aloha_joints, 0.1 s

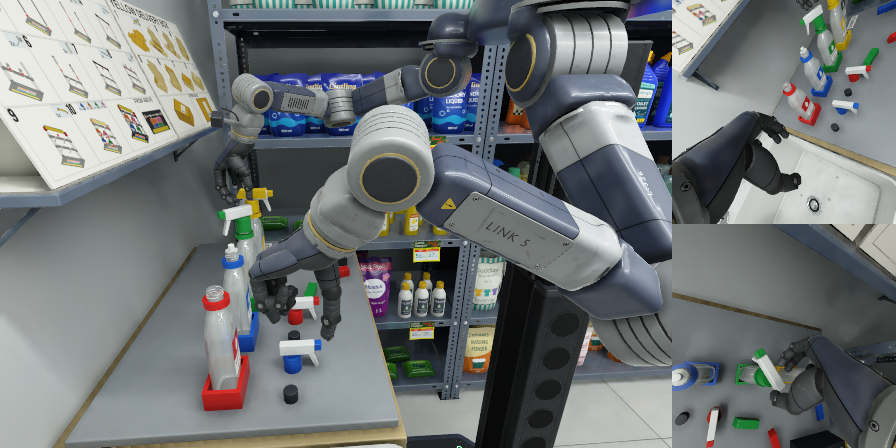R joints 31 74 -78 79 52 -91 70, 571 -162 317, -24 12 -96, 86 -44 -27, 37, tips 15 21 124, 24 72 125, 6 73 126, -10 40 64, -22 39 56. L joints 90 43 -72 110 66 -85 -31, 408 311 301, 0 0 -100, -81 59 0, 57, tips 15 -11 125, 24 -83 126, 6 -83 126, -10 -40 66, -21 -39 59. Torso joints 825. Base. Camera 384 679 563, -5 -93 -36, -100 5 -1
[1.572, 0.745, -1.254, 1.924, 1.159, -1.491, -0.541, 0.59, 0.015, -0.011, 0.125, 0.024, -0.083, 0.126, 0.006, -0.083, 0.126, -0.010, -0.040, 0.066, -0.021, -0.039, 0.059, 0.538, 1.297, -1.366, 1.370, 0.908, -1.589, 1.229, 0.39, 0.015, 0.021, 0.124, 0.024, 0.072, 0.125, 0.006, 0.073, 0.126, -0.010, 0.040, 0.064, -0.022, 0.039, 0.056, 0.825, 0.000, 0.000, 0.000]

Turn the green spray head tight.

[1.572, 0.745, -1.254, 1.923, 1.159, -1.490, -0.542, 0.60, 0.015, -0.011, 0.125, 0.024, -0.083, 0.126, 0.006, -0.083, 0.125, -0.010, -0.040, 0.066, -0.021, -0.039, 0.060, 0.595, 1.293, -1.361, 1.376, 1.002, -1.443, 0.747, 0.39, 0.015, 0.020, 0.124, 0.024, 0.072, 0.125, 0.006, 0.073, 0.126, -0.010, 0.040, 0.066, -0.021, 0.039, 0.058, 0.826, 0.000, 0.000, 0.000]
